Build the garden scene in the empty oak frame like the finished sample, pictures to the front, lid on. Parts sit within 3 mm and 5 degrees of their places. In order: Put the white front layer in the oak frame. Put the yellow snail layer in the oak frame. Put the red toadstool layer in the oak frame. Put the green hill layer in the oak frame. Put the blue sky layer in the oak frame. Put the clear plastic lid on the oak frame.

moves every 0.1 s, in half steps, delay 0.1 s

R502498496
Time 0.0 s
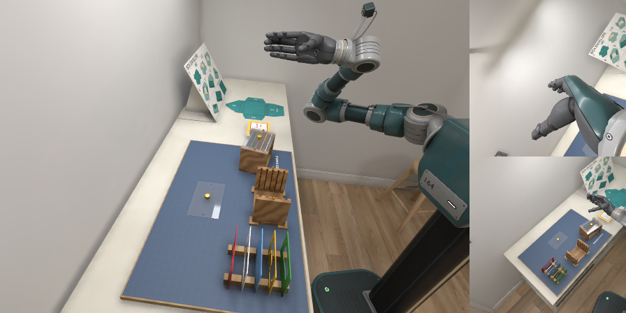C538 R531544416417497444444501583096t515488623i521606624m504606625r487607622l472604602e586611471

hold
Ri501500500r500489501l500498501
Ri502500500m501500500r500458494l502476507
Rm502500500r502436467l506446496
Rm502500500r503447447l507438468
Ri501500500r502475452l504460454
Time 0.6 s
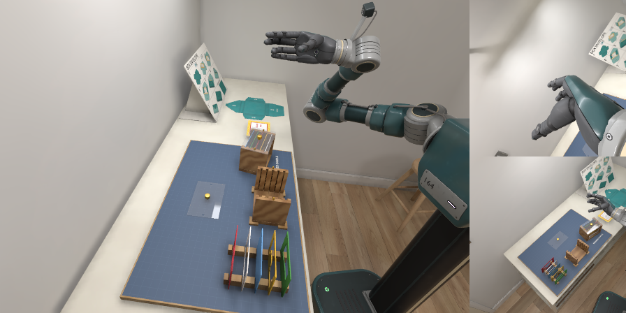C538 R531544416417497444444501583096t515488623i523605624m505606625r488565615l474579609e586611471

hold
Rl501500485
Rr500500498l501500497
Rl501500498 B495500500
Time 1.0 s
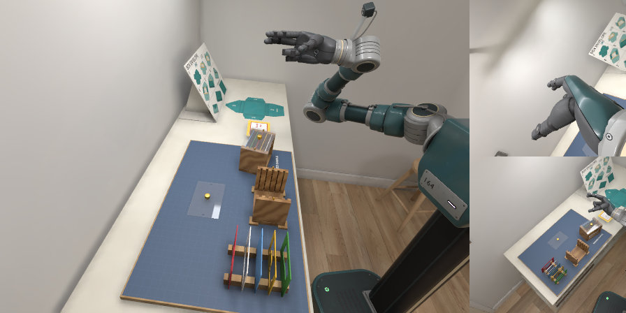C538 R531544416417497444444501583096t515488623i524605624m506606625r490540567l478539564e586611471

B483500500
R508498499r500500499l500500498 B470500500
Rl500500498 B465500500
B474500499
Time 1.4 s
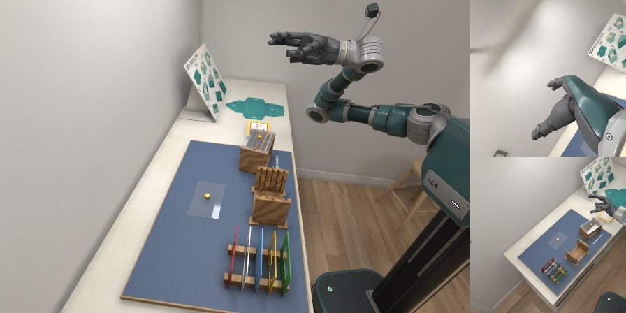C538 R536545417417498444444502583096t515488623i524605624m506606625r490540567l479539562e592611472

hold
hold
hold
hold
